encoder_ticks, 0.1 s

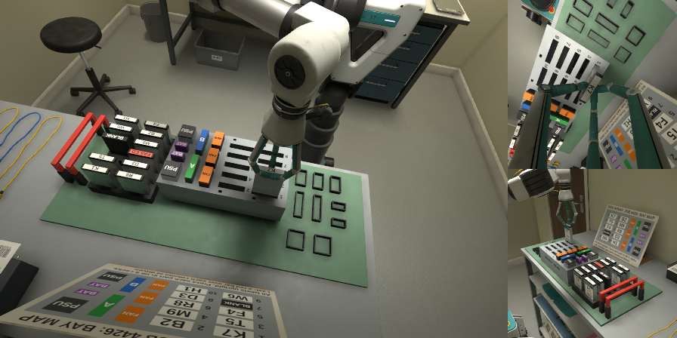R joints 123 51 -106 116 109 -89 63, 532 -215 1030, 0 0 -100, 100 -1 0, 8, tips 0 -15 198, 3 7 196, -5 7 197. Torso joints 311. Base. Camera 870 -250 1538, -56 -1 -83, -16 98 10
3451,2624,838,3367,3291,1040,2762,8,0,-15,198,3,7,196,-5,7,197,311,0,0,2048

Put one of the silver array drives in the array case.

3443,2626,834,3373,3281,1049,2765,32,0,15,186,-21,-17,180,20,-15,181,311,0,0,2048
